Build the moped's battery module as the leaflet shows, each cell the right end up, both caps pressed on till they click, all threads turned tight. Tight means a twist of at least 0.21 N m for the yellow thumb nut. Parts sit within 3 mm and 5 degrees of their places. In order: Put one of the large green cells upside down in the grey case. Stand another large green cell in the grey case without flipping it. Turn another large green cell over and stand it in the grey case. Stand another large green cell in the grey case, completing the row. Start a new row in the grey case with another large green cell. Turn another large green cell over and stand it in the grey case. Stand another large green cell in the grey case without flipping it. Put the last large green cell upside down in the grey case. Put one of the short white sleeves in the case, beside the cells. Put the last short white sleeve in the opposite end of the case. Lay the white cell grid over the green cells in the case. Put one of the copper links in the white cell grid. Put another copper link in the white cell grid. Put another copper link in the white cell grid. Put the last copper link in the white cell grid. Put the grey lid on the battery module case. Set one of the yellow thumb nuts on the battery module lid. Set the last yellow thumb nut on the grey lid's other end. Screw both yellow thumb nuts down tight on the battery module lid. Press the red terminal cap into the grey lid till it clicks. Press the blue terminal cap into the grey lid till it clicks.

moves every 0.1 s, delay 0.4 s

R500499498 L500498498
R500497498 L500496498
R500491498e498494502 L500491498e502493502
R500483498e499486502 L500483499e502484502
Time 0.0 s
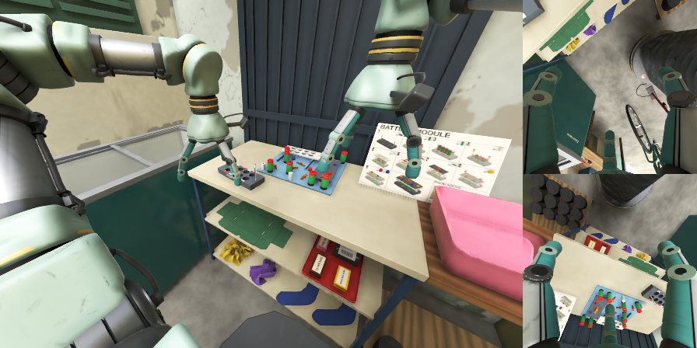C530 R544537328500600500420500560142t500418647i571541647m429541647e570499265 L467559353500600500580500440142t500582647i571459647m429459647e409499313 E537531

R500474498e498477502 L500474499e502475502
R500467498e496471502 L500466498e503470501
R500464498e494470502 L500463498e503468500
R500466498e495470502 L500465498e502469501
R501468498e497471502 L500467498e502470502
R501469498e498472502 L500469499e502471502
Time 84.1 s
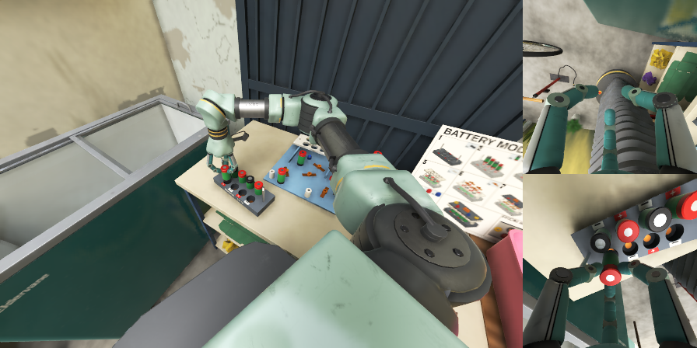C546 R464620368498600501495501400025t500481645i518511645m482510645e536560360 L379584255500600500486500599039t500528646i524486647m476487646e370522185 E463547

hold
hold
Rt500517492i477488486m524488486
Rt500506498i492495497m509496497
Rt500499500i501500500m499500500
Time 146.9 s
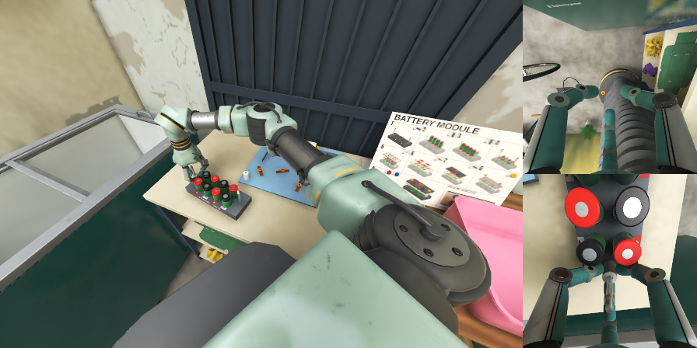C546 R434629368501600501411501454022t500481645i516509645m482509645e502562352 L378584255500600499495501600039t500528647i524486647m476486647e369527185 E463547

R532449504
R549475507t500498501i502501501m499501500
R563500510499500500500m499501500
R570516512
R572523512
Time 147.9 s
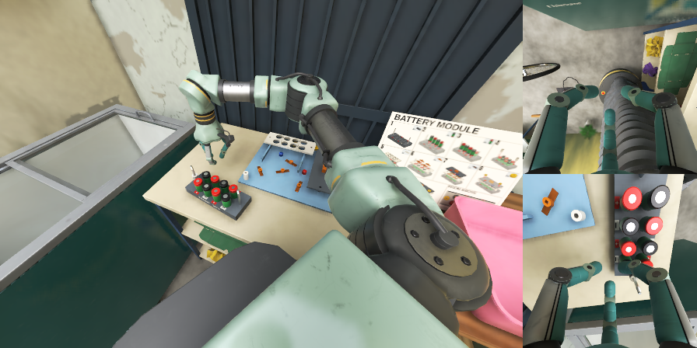C546 R459609373500600501411500454028t500478646i519511646m481511646e526549359 L378584255500600499495501600039t500528647i524486647m476486647e368527185 E463547

R522528503
R510518501
hold
hold
hold
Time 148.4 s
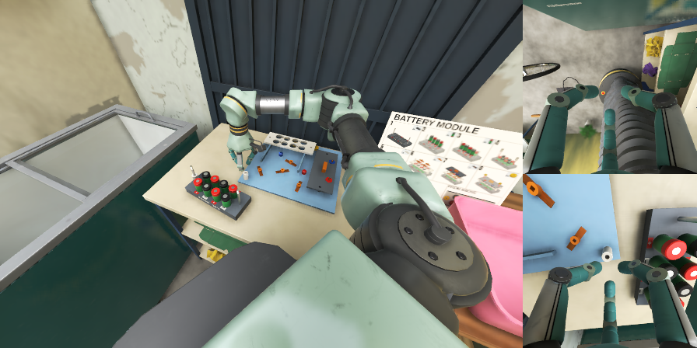C546 R481622377500600500411500454028t500478646i519511646m480511646e549556360 L378584255500600499495501600039t500528647i524486647m476486647e368527185 E463547

hold
hold
hold
R499499499
hold
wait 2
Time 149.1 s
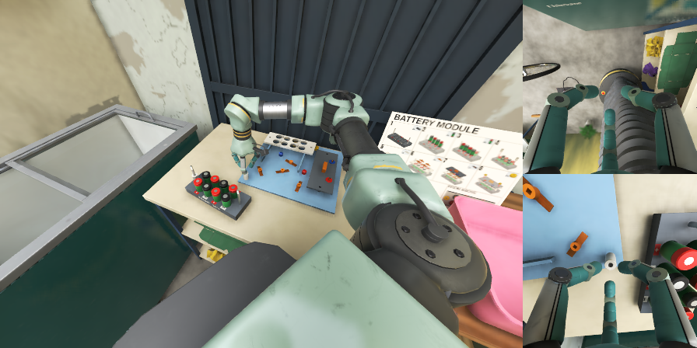C546 R483625377500600500411500454028t500478646i519511646m480511646e551559360 L378584255500600499495501600039t500528647i524486647m476486647e368527185 E463547

hold
R501507498t500495500i504502500m496502500
R501515498
R501522498499499500500
R501523499
R501516500
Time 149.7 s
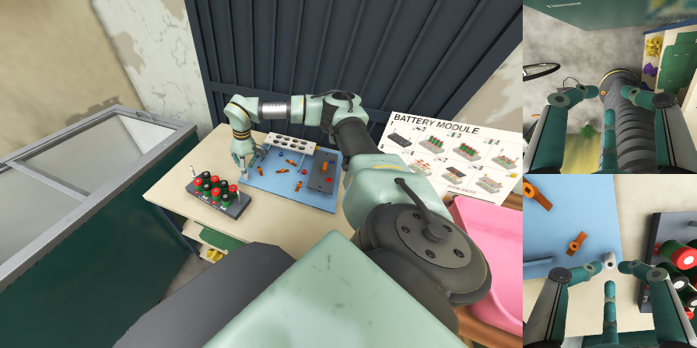C546 R482625377500600500411500454029t500478646i519511646m480511646e550559360 L378584255500600499495501600039t500528647i524486647m476486647e368527185 E463547

R501509500
hold
hold
hold
Rt500504500i497498500m503498500
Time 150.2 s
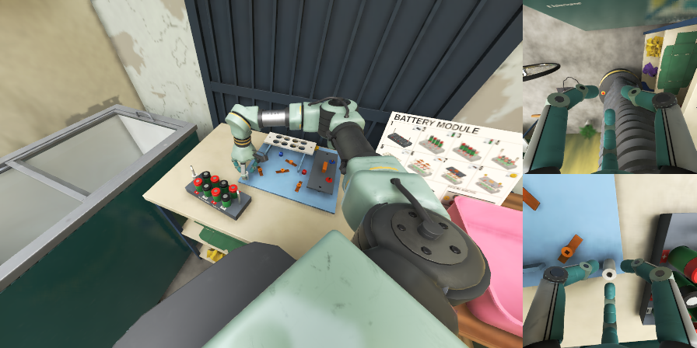C546 R482633376500600499412500453037t500473646i523513646m477513646e550563359 L378584255500600499495501600039t500528647i524486647m476486647e368527185 E463547

Rt500511500i490494500m510494500
Rt500511500
Rt500502499i497498499m503498499
Rt500510495i487492493m513493493
Rt500518490i477487485m523487485
R500497499t500524487i471484479m529484479
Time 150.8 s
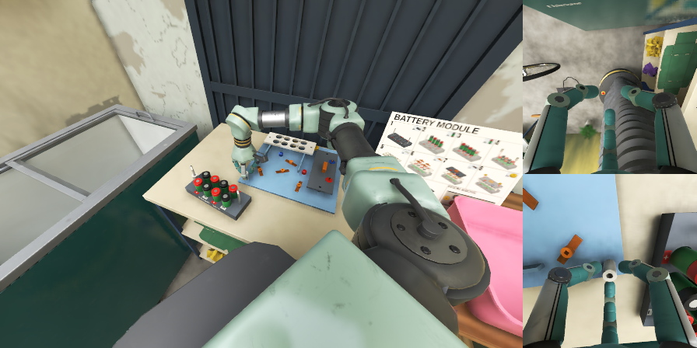C546 R482634377500600499412500453025t500480647i518510647m482510647e550563359 L378584255500600499495501600039t500528647i524486647m476486647e368527185 E463547

R500487498
R500475496500498500500m527484480
R500462489500492500500
R499454482500485500500m526483480
R499456474500479500500
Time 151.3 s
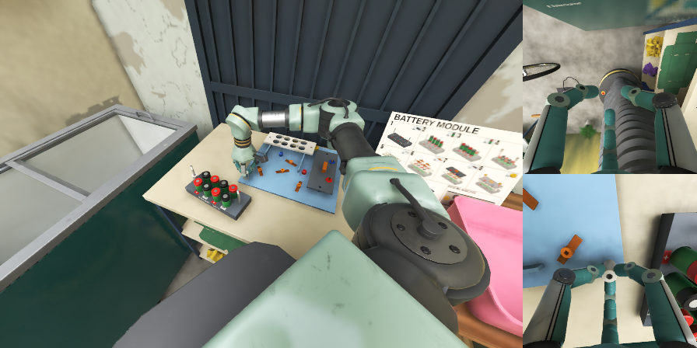C546 R482634377500600499412500453014t500484645i513508645m487508645e550563359 L378584255500600499495501600039t500528647i524486647m476486647e368527185 E463547

R499461470500476500500
R499468467500474500500
R498471467500473500500i474483480
R498471467499473500500
R498471467499473499500
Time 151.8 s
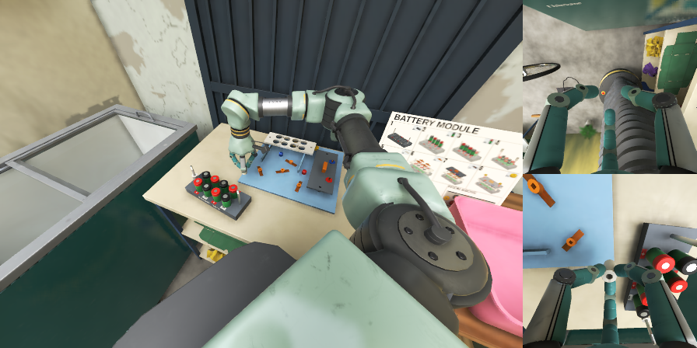C546 R482619371500600500420500440014t500485645i512508645m487508645e551556360 L378584255500600499495501600039t500528647i524486647m476486647e368527185 E463547

R498471467499473499500
R498472466500473499500
R498472467500473500500
R498472467500473500500
R498474467499473500500
